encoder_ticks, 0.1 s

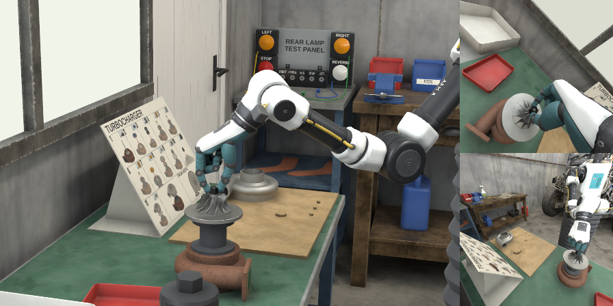R joints 34 4 86 -11 -86 22, 593 -297 204, 1 1 -100, 90 -43 1, 2, tips 12 34 124, 19 60 125, 7 44 65, -10 41 57, -22 41 52. Torso joints 442. Base. Camera 1161 1075 655, -39 -89 -25, -92 40 2
2437,2089,3032,1921,1072,2294,2,12,34,124,19,60,125,7,44,65,-10,41,57,-22,41,52,442,0,0,2048

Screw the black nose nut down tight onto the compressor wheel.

2467,2044,2960,1767,1045,2476,0,20,56,116,19,39,116,7,45,63,-10,42,56,-21,41,52,442,0,0,2048
